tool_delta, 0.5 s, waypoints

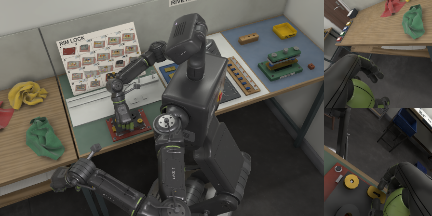R -191 1311 994, 0 100 0, 37 0 -93, 9, tips 18 30 107, 18 63 108, 6 45 65, -10 42 57, -22 41 52. L -343 1068 556, 0 100 1, 92 0 -39, 36, tips 15 -21 125, 24 -72 126, 6 -72 126, -10 -40 66, -22 -39 60. Base. Camera 2169, -2 76 65, 100 2 0

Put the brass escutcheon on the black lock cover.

R501499504501500501496t500501499i500498499m500500500r500500500l501499501 L500500500500500500501i500500500m500500500r500500500l500500500 B500500500
